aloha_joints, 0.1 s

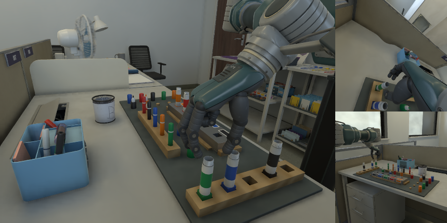R joints 89 -8 -97 57 -125 80 -92, 656 165 131, 1 1 -100, 95 -30 0, 36, tips 15 22 124, 23 72 126, 6 73 125, -10 40 66, -22 39 59. Torso joints 622. Base. Camera 840 393 304, -38 -85 -36, -92 40 3
[1.551, -0.137, -1.697, 0.995, -2.175, 1.389, -1.603, 0.38, 0.015, 0.022, 0.124, 0.023, 0.072, 0.126, 0.006, 0.073, 0.125, -0.010, 0.040, 0.066, -0.022, 0.039, 0.059, 0.622, 0.000, 0.000, 0.000]

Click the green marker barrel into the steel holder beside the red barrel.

[1.501, -0.136, -1.656, 0.986, -2.240, 1.397, -1.615, 0.37, 0.015, 0.022, 0.124, 0.023, 0.073, 0.125, 0.006, 0.073, 0.125, -0.010, 0.040, 0.066, -0.021, 0.039, 0.060, 0.623, 0.000, 0.000, 0.000]
